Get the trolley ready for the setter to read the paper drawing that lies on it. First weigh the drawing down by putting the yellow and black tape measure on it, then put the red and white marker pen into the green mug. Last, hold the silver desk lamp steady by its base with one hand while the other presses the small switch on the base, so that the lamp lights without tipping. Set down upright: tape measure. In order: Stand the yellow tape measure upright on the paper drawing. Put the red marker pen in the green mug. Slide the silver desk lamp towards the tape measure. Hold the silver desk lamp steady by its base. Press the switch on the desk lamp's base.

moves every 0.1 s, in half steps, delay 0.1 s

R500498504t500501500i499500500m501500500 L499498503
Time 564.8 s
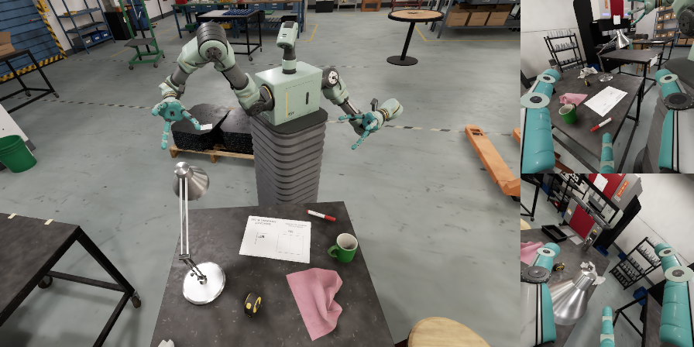C541 R422612432523517404404488475142t500418647i571541647m429541647e460557472 L594657484416511446447461575142t500582647i571459647m429459647e638702563

R504496492500500506500t500509500i492496500m508496500
R511494472499502515500t500512500i490494500m510494500
R521490443499504526500t500511500i491494500m509494500
R531488418499506537500t500508499i491495499m509495499
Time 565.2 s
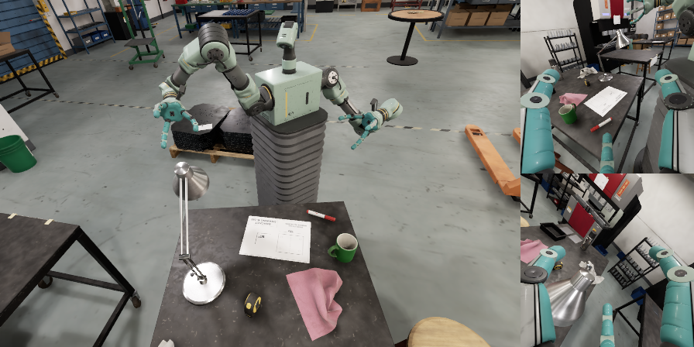C541 R423611429522518404404484475128t500428647i562536647m438536647e461558470 L594657484416511446447461575142t500582647i571459647m429459647e638702563

R538486401500506545500t500506500i491495500m509495500 L503498501
R539486394499506549500t500505500i491495500m509495500
R539486394500506551500t500506500i490494500m510494500e628598401
R538486394500506551500t500507500i490494500m510494500e625610411
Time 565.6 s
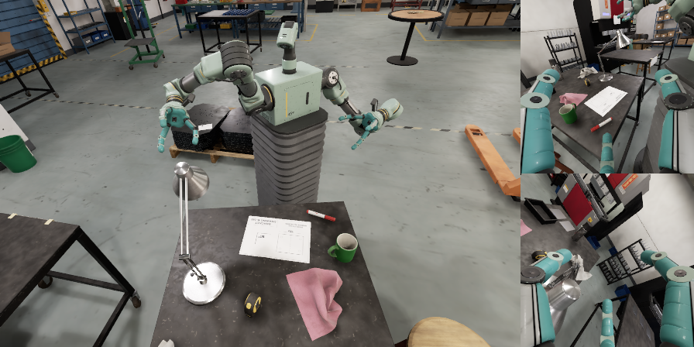C541 R428610413513522403411460478107t500436647i552530647m448530647e479567454 L594658484416511446447461575142t500582647i571459647m429459647e638702563

R536486397497506550500t500508500i490494500m510494500e618630416
R536486397497506550500t500508500i496498500m504498500e608656417
R538488394497506550500t500508500i496498500m504498500e592674425
R541488391500506551500t500508500i497498500m503498500e578676441
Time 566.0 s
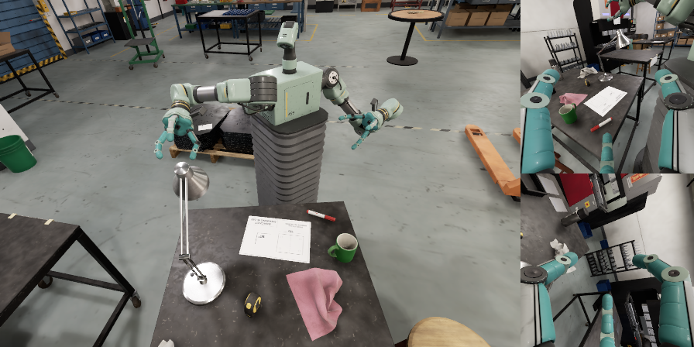C541 R434608395503525403425436481086t500445647i543525647m457525647e498586440 L594657484416511446447461575142t500582647i571459647m429459647e638702563

R541488391497506550500t500497500i498499500m502499500e566662459
R541488393497508550500t500507499i486492497m514492497
R540486395497508550500t500504500i499499500m501499500
R541486397497510550500t500512499i489493498m511493498
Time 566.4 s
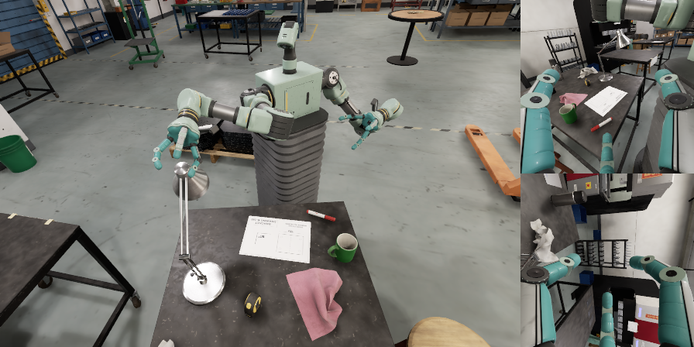C541 R440606376493524403446418483072t500451646i535521646m465521646e509612432 L594657484416511446447461575142t500582647i571459647m429459647e638702564

R541486397497512550500t500501500i506503501m494503501
R541488397497514550500
R542490399497516550500
R540492402498518548500
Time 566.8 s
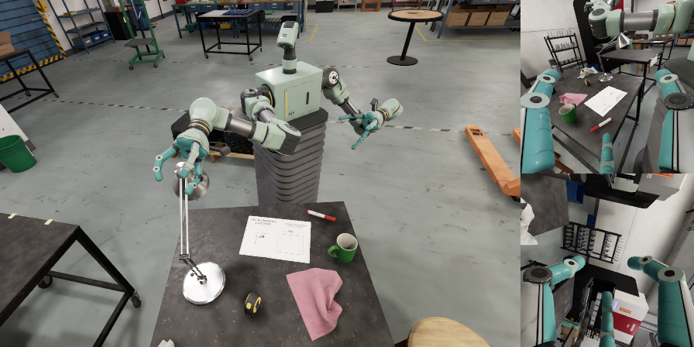C541 R447605359481521404470406486072t500454646i538522646m462522646e515627432 L594657484416511446447461575142t500582647i571459647m429459647e638702564

R542492406498522546500
R543492409498524546500
R542494412496526546500
R543494414496526546500
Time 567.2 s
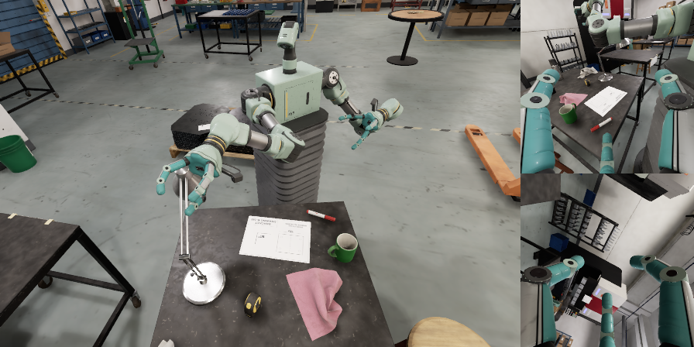C541 R453604343465513407494401488076t500454646i540523647m460523647e518635433 L594657484416511446447461575142t500582647i571459647m429459647e637702564

R539494421496524542500
R534494432496520536500
R526494454496514525500
R514494475497508514500
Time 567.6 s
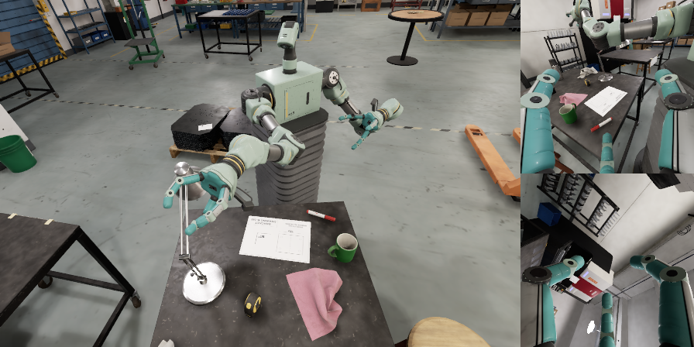C541 R459604329451503413515402489076t500454646i540523647m460523647e518638433 L594657484416511446447461575142t500582647i571459647m429459647e637702564

R504494494
hold
hold
hold
hold
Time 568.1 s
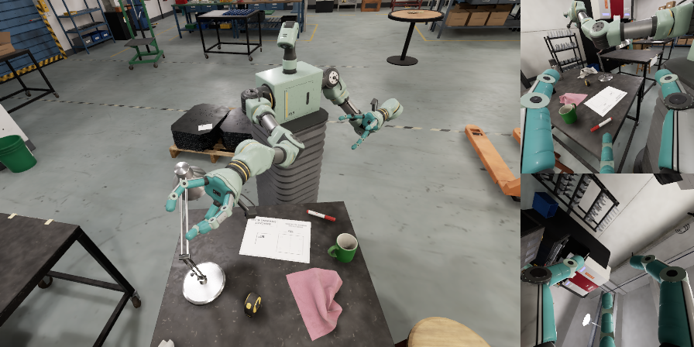C541 R461603327449500414519402489076t500454646i540523647m460523647e518637433 L594657484416511446447461575142t500582647i571459647m429459647e637702564

hold
R496496506
R496494508
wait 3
R498498505
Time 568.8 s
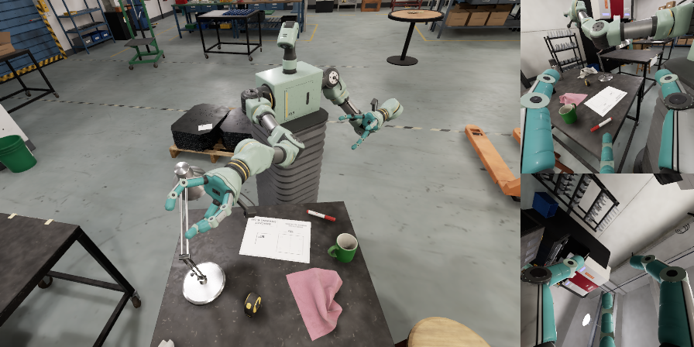C541 R460603327449500414519402489076t500454646i540523647m460523647e518637433 L594657484416511446447461575142t500582647i571459647m429459647e637702564

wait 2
R493498505502502506500
R484496508503506518500
R470496511508514540500
R457492516514522565500
R453490517520530593500
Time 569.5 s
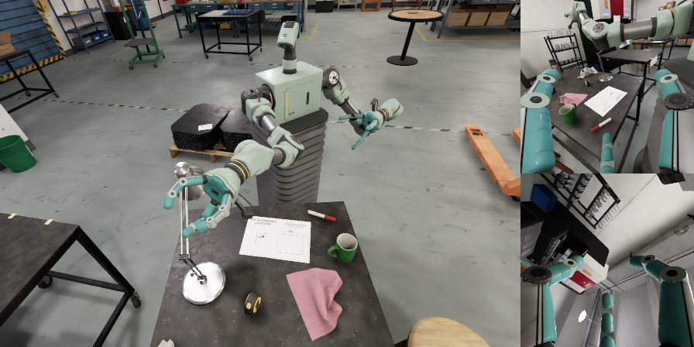C541 R459603328447497415527404487076t500454646i540523647m460523647e517639433 L594657484416511446447461575142t500582647i571459647m429459647e637702564

R460482519525534619500e449580495
R484482514532536644500e441594501
R517488506540536664500e430602507
R559510493546536681500e419610513
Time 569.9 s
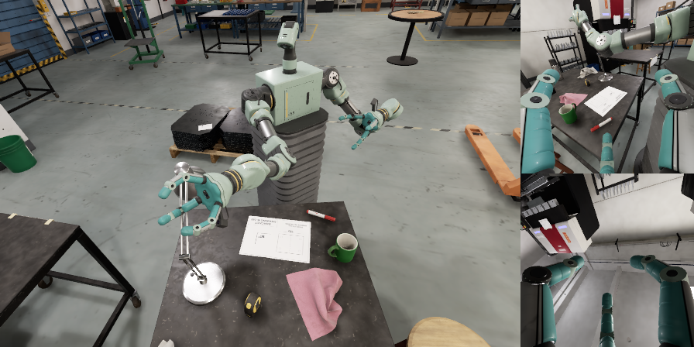C541 R452600330441473424572439467076t500454646i540523647m460523647e510651432 L594658484416511446447461575142t500582647i571459647m429459647e638702564

R597548479551532694500
R626602466556526703500
R636662458560520708500e392610538
R627720462564514707500e384602545
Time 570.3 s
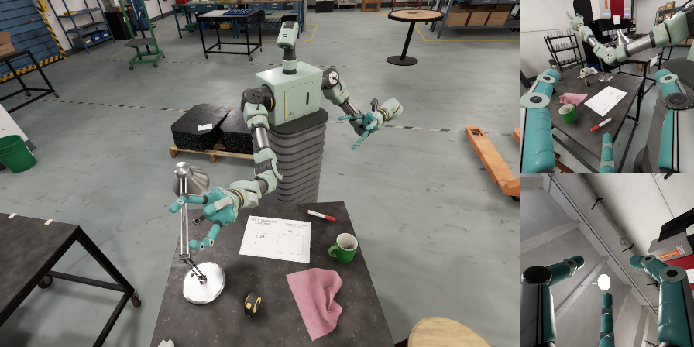C541 R465605327473446420576540448076t500454646i540523647m460523647e497668435 L594657484416511446447461575142t500582647i571459647m429459647e638702564

R598768472566508700500e380590549
R559796491565502687500
R516796509563498671500
R482774526558496651500
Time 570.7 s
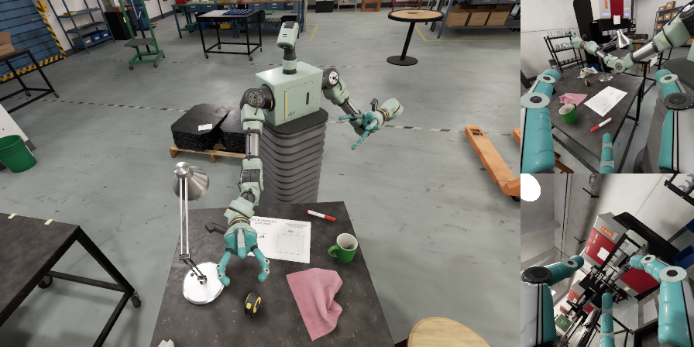C541 R485646320517476404485595473076t500454646i540523647m460523647e480684442 L594657484416511446447461575142t500582647i571459647m429459647e638702564

R458734537551496626500
R451684540541496600500
R456630536531496572500
R470574524519496544500
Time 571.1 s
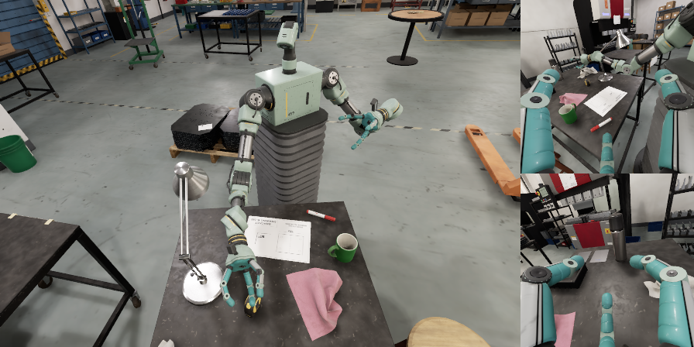C541 R481689324520522404421561497076t500454646i540523647m460523647e468691450 L594657484416511446447461575142t500582647i571459647m429459647e638702563

R486532514510498520500
hold
R500498504
hold
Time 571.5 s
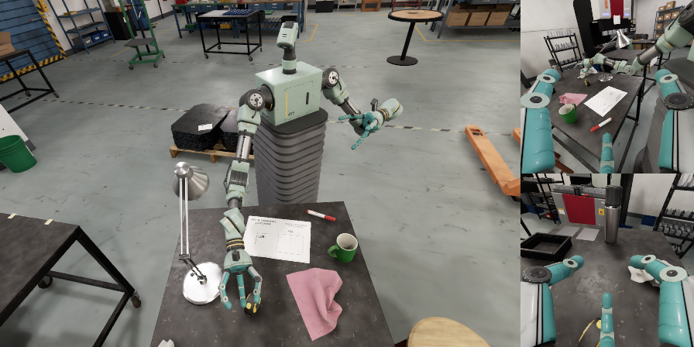C541 R477699327516533407410544501076t500454646i540523647m460523647e465693451 L594657484416511446447461575142t500582647i571459647m429459647e638702563

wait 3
R503494501
R503492501
hold
hold
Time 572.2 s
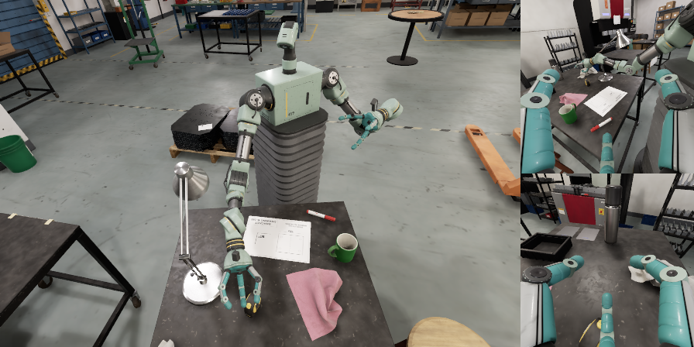C541 R477699327516533407411545501076t500454646i540523647m460523647e465692451 L594657484416511446447461575142t500582647i571459647m429459647e638702563

R501496504
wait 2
R502500510505500507500
R506504517511502513500e506498498
R512512527521502522500e512500498
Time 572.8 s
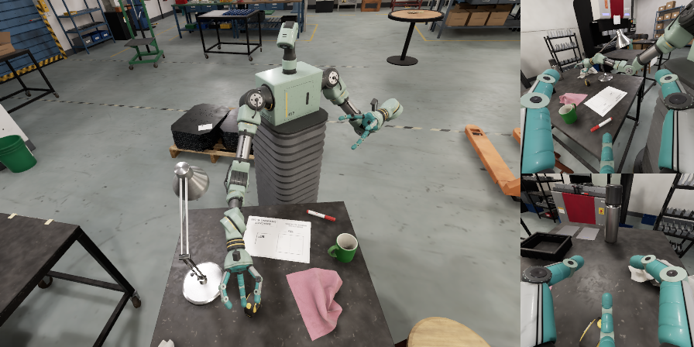C541 R477699327515534407410543501076t500454646i540523647m460523647e465692451 L594657484416511446447461575142t500582647i571459647m429459647e638702563

R514516533528502528500
R517520539531502531500
R517520539531502533500
R517520539531502533500
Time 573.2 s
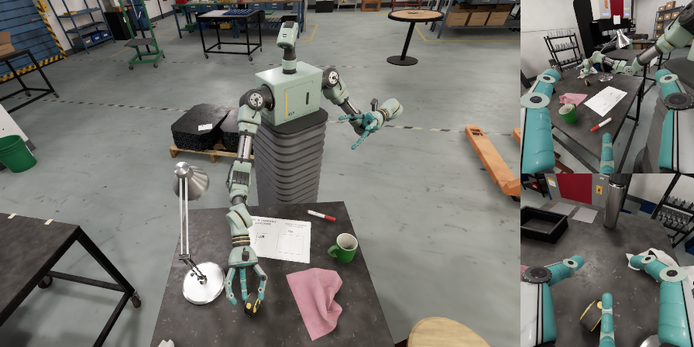C541 R479703332508550414404529508076t500454646i540523647m460523647e467693451 L594657484416511446447461575142t500582647i571459647m429459647e638702564

R517522539531502533500
R517520539531502533500
R518522538531502533500
R517522539532502535500
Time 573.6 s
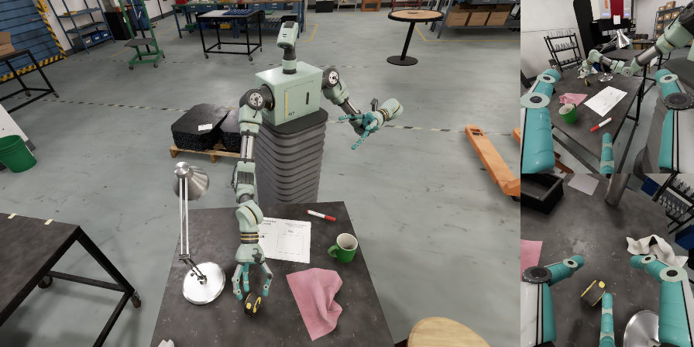C541 R482708339496565424401508512076t500454646i540523647m460523647e472693450 L594657484416511446447461575142t500582647i571459647m429459647e638702563

R517522539532502535500
R516526537532504535500
R514530533531504533500
R510540522528502530500
